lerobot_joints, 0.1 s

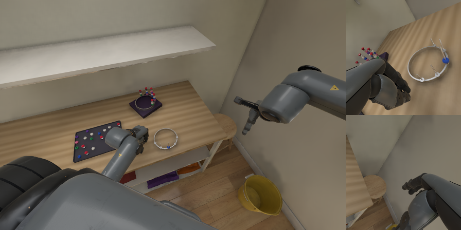R joints 70 70 -65 118 -125 81 -98, 520 -144 1073, 0 0 -100, 96 -28 0, 96, tips 17 -13 122, 29 106 123, 6 107 125, -18 107 121. L joints -33 13 -8 129 6 -59 5, 379 294 858, 0 1 -100, -100 1 0, 0, tips 17 -40 124, 24 -52 125, 6 -51 125, -13 -40 67. Torso joints 751. Camera 121 27 1500, 58 23 -78, 36 -93 0
{"right_j1.pos": 69.6, "right_j2.pos": 70.5, "right_j3.pos": -65.1, "right_j4.pos": 118.4, "right_j5.pos": -125.3, "right_j6.pos": 81.2, "right_j7.pos": -97.7, "right_grip.pos": 100, "right_thumb_x.pos": 16.9, "right_thumb_y.pos": -12.7, "right_thumb_z.pos": 121.9, "right_index_x.pos": 29.1, "right_index_y.pos": 106.0, "right_index_z.pos": 123.5, "right_middle_x.pos": 5.6, "right_middle_y.pos": 107.0, "right_middle_z.pos": 124.6, "right_ring_x.pos": -18.0, "right_ring_y.pos": 106.8, "right_ring_z.pos": 121.1, "left_j1.pos": -32.7, "left_j2.pos": 12.8, "left_j3.pos": -7.6, "left_j4.pos": 129.2, "left_j5.pos": 5.8, "left_j6.pos": -58.9, "left_j7.pos": 5.3, "left_grip.pos": 0, "left_thumb_x.pos": 16.9, "left_thumb_y.pos": -39.8, "left_thumb_z.pos": 123.6, "left_index_x.pos": 23.9, "left_index_y.pos": -52.4, "left_index_z.pos": 124.9, "left_middle_x.pos": 5.6, "left_middle_y.pos": -51.3, "left_middle_z.pos": 124.7, "left_ring_x.pos": -13.1, "left_ring_y.pos": -40.3, "left_ring_z.pos": 66.8, "t1.pos": 751.4}

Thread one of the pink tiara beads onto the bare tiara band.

{"right_j1.pos": 69.7, "right_j2.pos": 70.4, "right_j3.pos": -65.1, "right_j4.pos": 118.5, "right_j5.pos": -125.3, "right_j6.pos": 81.3, "right_j7.pos": -97.6, "right_grip.pos": 100, "right_thumb_x.pos": 16.8, "right_thumb_y.pos": -12.7, "right_thumb_z.pos": 121.9, "right_index_x.pos": 29.1, "right_index_y.pos": 105.9, "right_index_z.pos": 123.5, "right_middle_x.pos": 5.6, "right_middle_y.pos": 107.0, "right_middle_z.pos": 124.6, "right_ring_x.pos": -18.0, "right_ring_y.pos": 106.8, "right_ring_z.pos": 121.1, "left_j1.pos": -33.2, "left_j2.pos": 14.1, "left_j3.pos": -6.0, "left_j4.pos": 129.2, "left_j5.pos": 8.3, "left_j6.pos": -58.4, "left_j7.pos": 4.4, "left_grip.pos": 0, "left_thumb_x.pos": 16.9, "left_thumb_y.pos": -35.2, "left_thumb_z.pos": 123.6, "left_index_x.pos": 24.5, "left_index_y.pos": -58.4, "left_index_z.pos": 125.4, "left_middle_x.pos": 5.6, "left_middle_y.pos": -56.7, "left_middle_z.pos": 124.7, "left_ring_x.pos": -13.2, "left_ring_y.pos": -40.3, "left_ring_z.pos": 66.9, "t1.pos": 751.4}
